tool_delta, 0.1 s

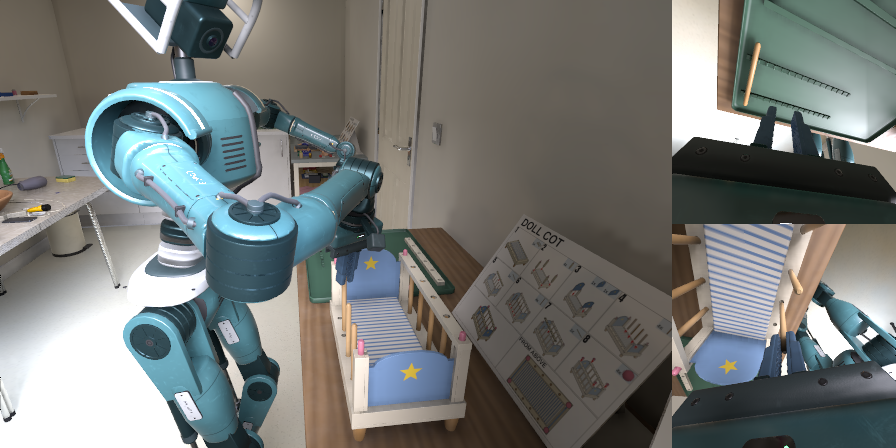R 16 355 657, -12 98 17, -80 1 -60, 8. L -1 426 1271, -17 97 -14, 27 -9 -96, 22. Base. Camera 1352, 0 35 94, 100 0 0

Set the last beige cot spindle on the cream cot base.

R500500500500500500492 L504460532508514510500 B500500500
